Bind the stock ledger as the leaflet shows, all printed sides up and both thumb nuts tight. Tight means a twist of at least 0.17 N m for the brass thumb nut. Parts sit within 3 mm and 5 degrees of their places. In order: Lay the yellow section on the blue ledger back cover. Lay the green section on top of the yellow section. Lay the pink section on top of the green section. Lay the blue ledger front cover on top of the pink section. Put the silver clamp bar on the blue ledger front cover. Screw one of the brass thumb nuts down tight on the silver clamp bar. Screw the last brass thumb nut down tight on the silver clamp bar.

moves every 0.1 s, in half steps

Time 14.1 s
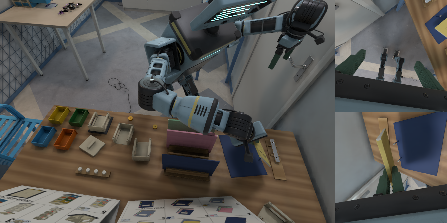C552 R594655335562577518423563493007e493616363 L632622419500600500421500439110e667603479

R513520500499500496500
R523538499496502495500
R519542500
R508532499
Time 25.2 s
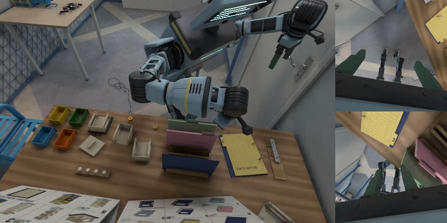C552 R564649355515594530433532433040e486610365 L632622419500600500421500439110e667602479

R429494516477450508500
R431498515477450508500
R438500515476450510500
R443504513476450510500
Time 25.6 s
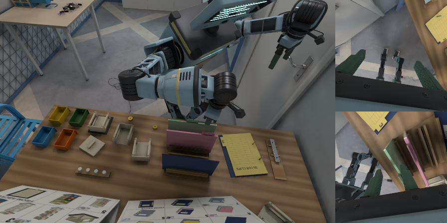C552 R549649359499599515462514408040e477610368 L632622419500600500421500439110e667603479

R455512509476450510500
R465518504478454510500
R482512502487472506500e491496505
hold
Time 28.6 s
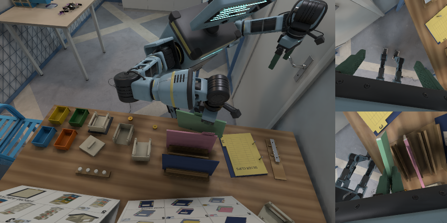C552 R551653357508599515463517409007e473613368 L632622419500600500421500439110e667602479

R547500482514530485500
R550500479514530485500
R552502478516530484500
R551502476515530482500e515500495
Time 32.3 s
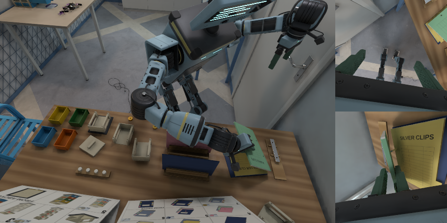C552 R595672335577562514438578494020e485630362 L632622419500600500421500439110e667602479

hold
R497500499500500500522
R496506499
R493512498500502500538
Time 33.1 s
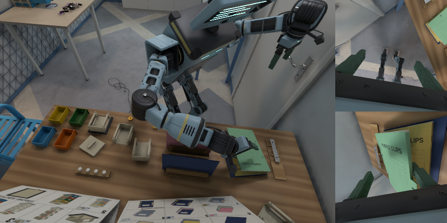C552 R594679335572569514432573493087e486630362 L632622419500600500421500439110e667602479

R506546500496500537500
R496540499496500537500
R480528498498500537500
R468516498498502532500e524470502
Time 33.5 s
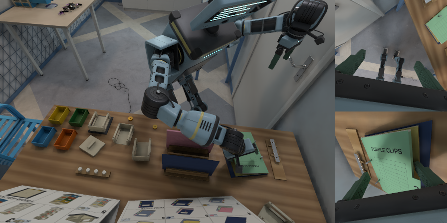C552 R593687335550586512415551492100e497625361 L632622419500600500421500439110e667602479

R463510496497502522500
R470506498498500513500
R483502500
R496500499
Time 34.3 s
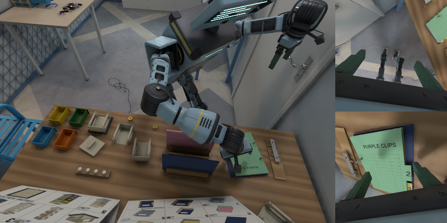C552 R586684335543589517413546484086e496623361 L632622419500600500421500439110e667603479

R479418512510456473500
R474418511505454473490
R463420509502454474500
R449422507496454476491
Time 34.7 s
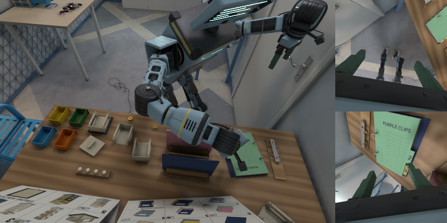C552 R579666337550579536433562458064e489624362 L632622419500600500421500439110e667603479

R433430508487452481500e460484512
R421440510480452490490
R419452515473456501500
R421462517469458509491
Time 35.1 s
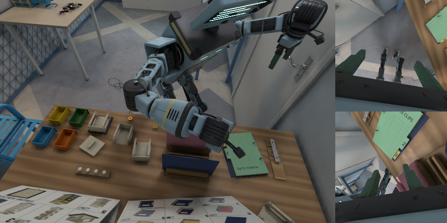C552 R562654340541583538456555429045e479620365 L632622419500600500421500439110e667603479

R428474518469462513500
R436482518468468517497
R446488516467472520500
R455492516469474521500
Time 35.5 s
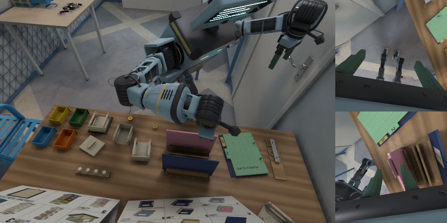C552 R549650344522595524470530409040e472617368 L632622419500600500421500439110e667603479

R463498515472476522500
R468504511472476522500
R475510507471478521500
R482514502473480520500e496486506
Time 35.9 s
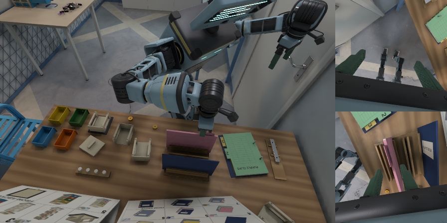C552 R542651346504600505484505401040e470615369 L632622419500600500421500439110e667603479

R490508501483486512500e503490501
R498502501e502498499
hold
hold
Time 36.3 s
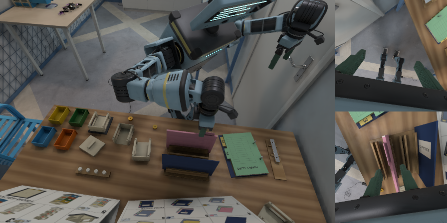C552 R541652346500600500488500401040e470614370 L632622419500600500421500439110e667602479

R501532502500502500488
R501564502
R500570500501500502500
R500554500
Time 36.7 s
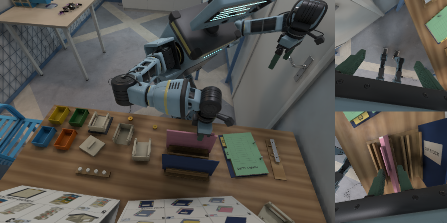C552 R542664346500600500488500401028e469618369 L632622419500600500421500439110e667602479

R500534500
R500516500
R500506500
hold
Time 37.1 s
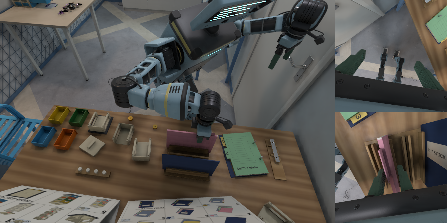C552 R542667346500600500488500401028e469620369 L632622419500600500421500439110e667602479

hold
R500500500500500500472
hold
hold
hold
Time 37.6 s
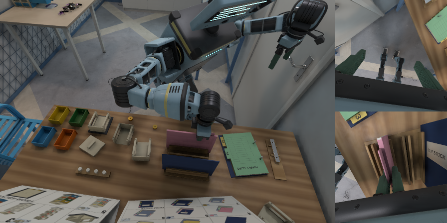C552 R542667346500600500488500401007e468620369 L632622419500600500421500439110e667602479

hold
hold
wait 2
R500456500e505480502
R500418500502502499500e511468502
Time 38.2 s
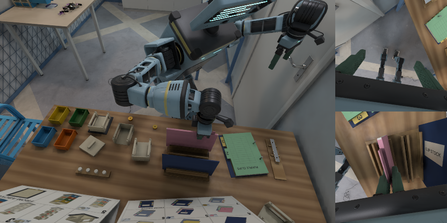C552 R541661346500600500487500401007e469618369 L632622419500600500421500439110e667603479

R509426501506514494500e513476500
R520460502513526489500e510488499
R528480497514530487500e512490498
R536486494514532487500e515496495
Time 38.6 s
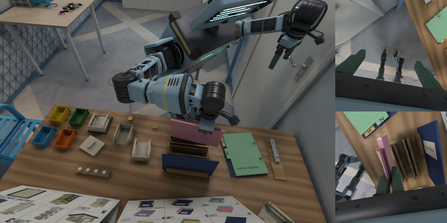C552 R546652345509599508469511405007e471615369 L632622419500600500421500439110e667603479

R542488492514532487500e519496493
R545492491516532486500e517498494
R547496490514532485500
R552498491514530485500
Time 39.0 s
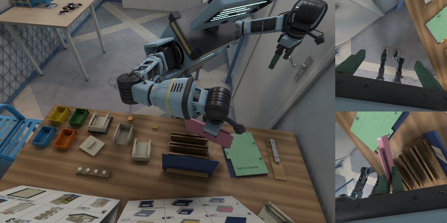C552 R556651344523596516449525418007e475614367 L632622419500600500421500439110e667602479

R554504490514530485500
R555506487513532483500
R555510487513532483500
R552512486512530481500
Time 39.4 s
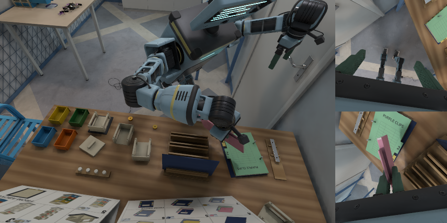C552 R569653341539590518436541435007e479616366 L632622419500600500421500439110e667603479

R552512486514528480500
R550512485514528480500
R546512486514530480500
R542508488516530480500
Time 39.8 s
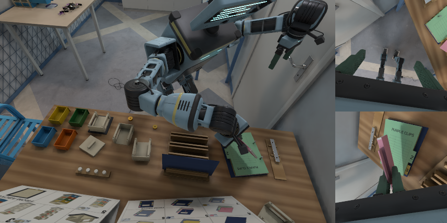C552 R579656338556581517431557455007e481620364 L632622419500600500421500439110e667603479

R540506488516528480500
R538506489516528480500
R535508490516528480500
R530508490516526480500
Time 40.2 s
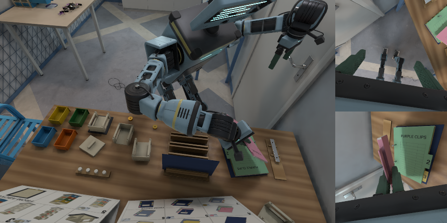C552 R588657335571569513434572478007e480624364 L632622419500600500421500439110e667603479

R524512490517526481500e490514501
R516514492515526482500e486510503
R508510497511516488500
hold
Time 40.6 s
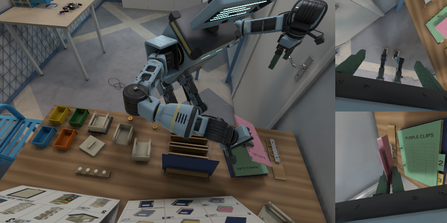C552 R591660334579560508440580495007e478626364 L632622419500600500421500439110e667602479

hold
hold
R513520502497502499500
R522542503
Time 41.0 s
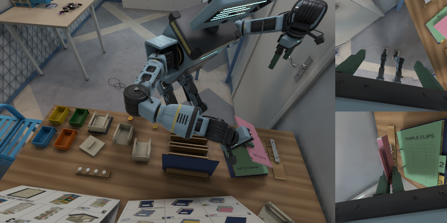C552 R592663334579560506440580494007e479627364 L632622419500600500421500439110e667602479

R516544503497500499500
R506532500
R500520500
R500514500
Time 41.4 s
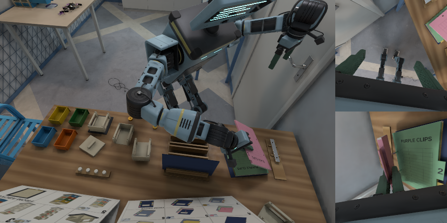C552 R594670334580560506440580493007e480630363 L632622419500600500421500439110e667602479

R500510500
R500510500
R500510500
R503508501
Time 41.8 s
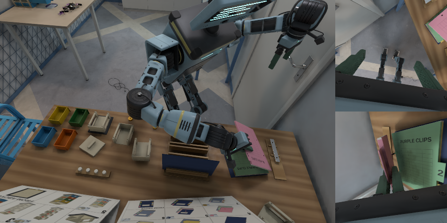C552 R594671334581559506441581493007e480631363 L632622419500600500421500439110e667602479

R504508501
R504504501
R504500499
hold
hold
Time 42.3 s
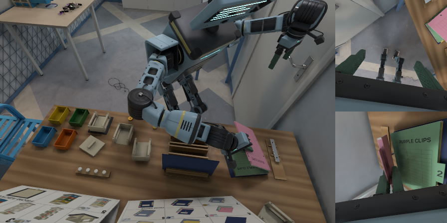C552 R595672334580560506440580493007e481631363 L632622419500600500421500439110e667602479

R502502499500502500514
R502502499500502500511
R503500501
hold
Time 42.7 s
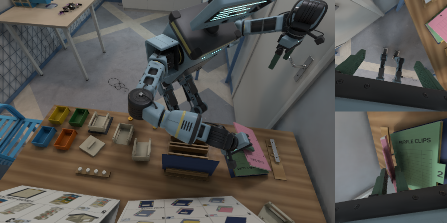C552 R595672334580560506440580494018e481631363 L632622419500600500421500439110e667602479

R500500500500500500522
R497502499
R496506499500500500540
R494512500500500500528
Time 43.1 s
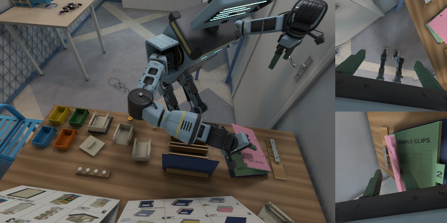C552 R595673334580560506440580494049e481631363 L632622419500600500421500439110e667602479

R496518499499500503537
R500528500499500515500
R506536500497500528523
R506538500497500535500
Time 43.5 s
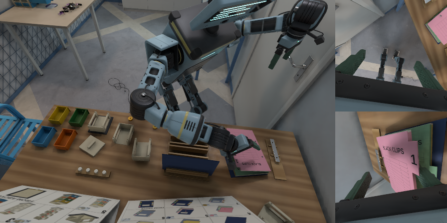C552 R595679334573569505432573493100e485630362 L632622419500600500421500439110e667602479

R500538500496502537500e552466493 Le500502500
R487530498496502537500e544462498
R472518497496500537500
R463512496498500532500
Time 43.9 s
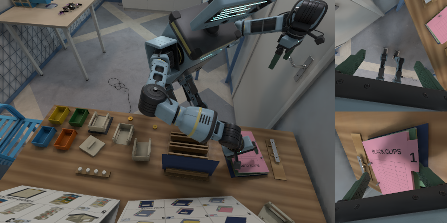C552 R592685334551586503414551491100e494623361 L632622419500600500421500439110e667603479

R463512498498500524500
R477506500498500513500
hold
R499500498
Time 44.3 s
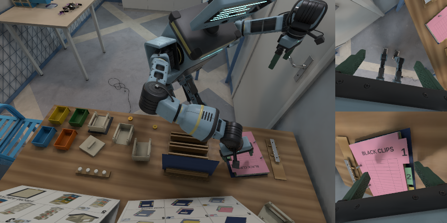C552 R587687334541591502409541491100e494621362 L632622419500600500421500439110e667603479

hold
R496494501500496500488
R476464504499478498500
R451430506499456498484
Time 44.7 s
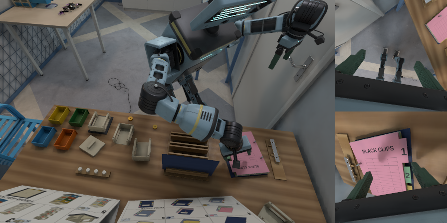C552 R585684334541591504410541485088e492621362 L633622419500600500421500439110e667603479

R440416510499446496500
R440418510498444494488
R437424503496444495500
R432430494493446498487
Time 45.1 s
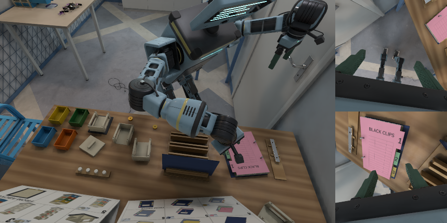C552 R571666335539590519425543449064e483619364 L632622419500600500421500439110e667603479

R428440480486448503500e486480507
R423448467482448508489e496478506
R421458460478450516500e500476506
R422468457477452519500
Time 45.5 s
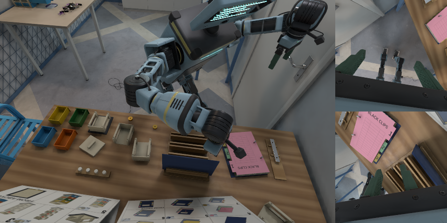C552 R555654329526595519449531420040e481615366 L632622419500600500421500439110e667603479

R428474457475454519500
R435484459474456522500
R446498466474456524500
R459510474476458521500
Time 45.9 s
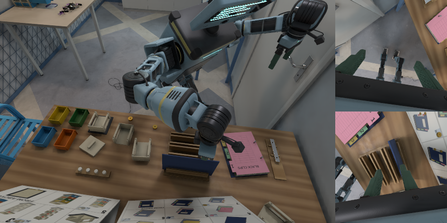C552 R540651321506600507476508403040e480612366 L632622419500600500421500439110e667603479

R478510484484474514500
hold
hold
R500534500500500500488
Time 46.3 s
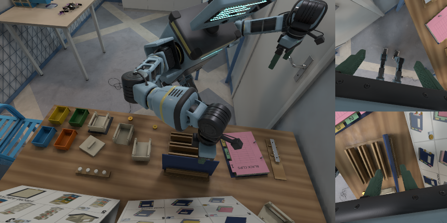C552 R538652319500600500488500401040e479612367 L632622419500600500421500439110e667603479

R497566499498500501500
R496570499e489520498
R497554499500498500500e495512498
R500534500500498500500
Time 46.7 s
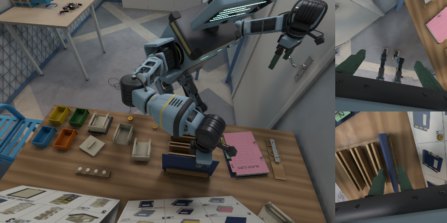C552 R537665318499600499488499401028e477616366 L632622419500600500421500439110e667603479

R502518499
R500506500
hold
R500500500500500500472
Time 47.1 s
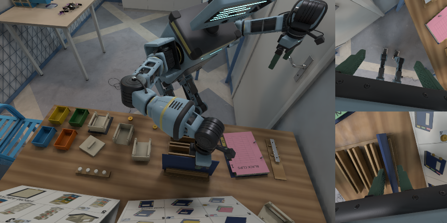C552 R537668318499600499489499401028e477617366 L632622419500600500421500439110e667602479

hold
hold
hold
hold
hold
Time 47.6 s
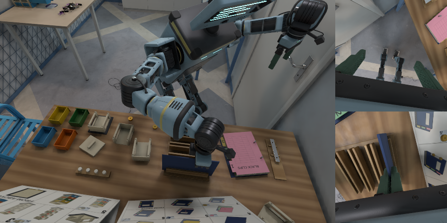C552 R537668318499600499488499401004e477617366 L632622419500600500421500439110e667602479

R500456500
R503418501500502500500
R512426504504512494500
R520460508511524490500
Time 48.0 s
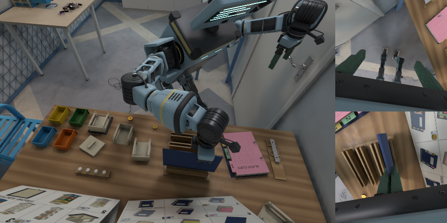C552 R538655319501600501485501401004e479613366 L632622419500600500421500439110e667602479

R528478507515528488500
R537484510515530488500
R547486513514530487500
R549490515514528487500
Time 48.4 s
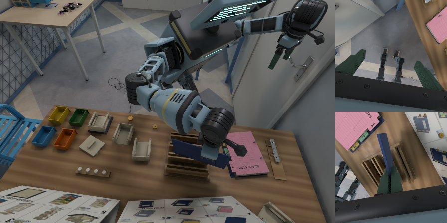C552 R546651321512599510464514408004e483613365 L632622419500600500421500439110e667602479

R551492514516528486500e520496497
R553494513514530487500e516496499
R556496515514530487500e514500497
R556498517514528485500
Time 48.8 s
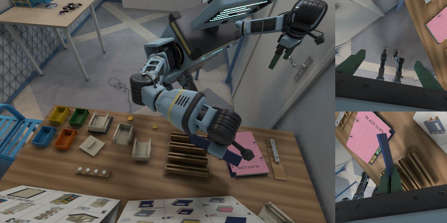C552 R558650324525595517447529421004e487612365 L632622419500600500421500439110e667602479

R555502517514528485500
R553506518514528485500
R552508516513528483500
R548512515514528480500
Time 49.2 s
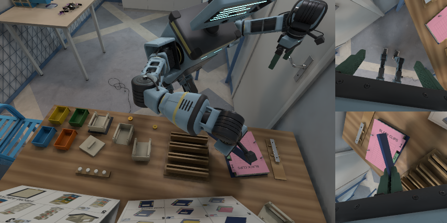C552 R570651328541589520435543437004e487615364 L632622419500600500421500439110e667602479

R544514517514528480500
R541514515514526480500
R539512514514526480500
R536512513514526480500
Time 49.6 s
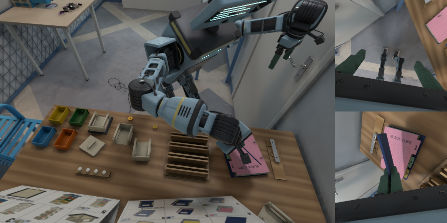C552 R579655331557580519432559456004e484619364 L632622419500600500421500439110e667602479

R534512512514526480500
R533512510514526480500
R530512509514524480500
R528514507514524480500
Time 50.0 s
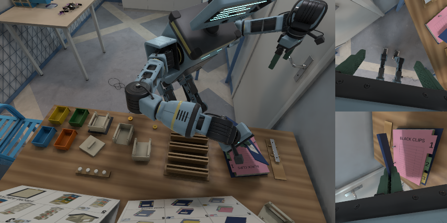C552 R587657334572568514435573477004e480623364 L632622419500600500421500439110e667602479

R523516505516526480500e480514505
R516518503515524482500
R509510501509514489500
hold
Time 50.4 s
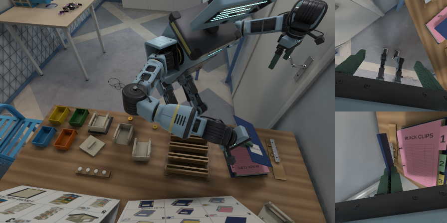C552 R591661334581558508443582494004e477626364 L632622419500600500421500439110e667603479

R500500500
hold
R500504500
R509524501500502500500
R518544502497502499500
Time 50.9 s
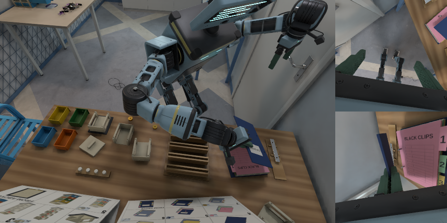C552 R591663334582557507443582495004e478627364 L632622419500600500421500439110e667603479

R516546503
R507534502
R500522500
R500514500
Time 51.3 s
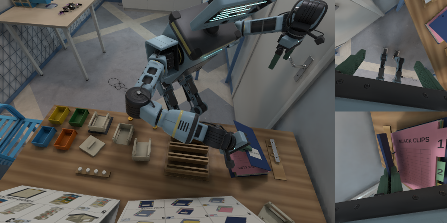C552 R594671335582557506443582494004e479630363 L632622419500600500421500439110e667603479

R500510500
R500510500
R500510500
R503510501
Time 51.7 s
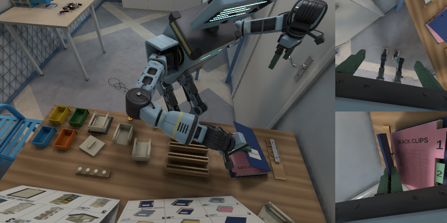C552 R594672335583556506444583494004e479631363 L632622419500600500421500439110e667603479

R504510501
R504508501
R504500499
hold
